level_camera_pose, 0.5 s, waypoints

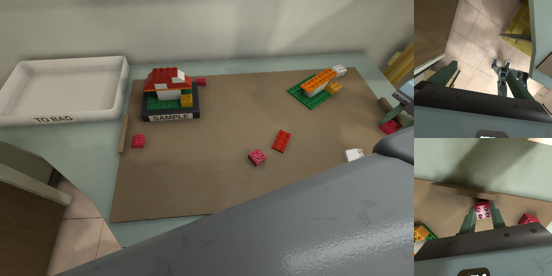R 497 425 304, -1 100 1, 46 2 -89, 31. L -421 315 -5, 0 100 0, 94 0 34, 110. Base. Head -20 58. Camera 452, 0 85 53, 100 0 0
R624606326499600501546502411031 L395579249500600500594500534110 B500500500 E500500

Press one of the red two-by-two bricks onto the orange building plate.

R622599329499600501546501411000
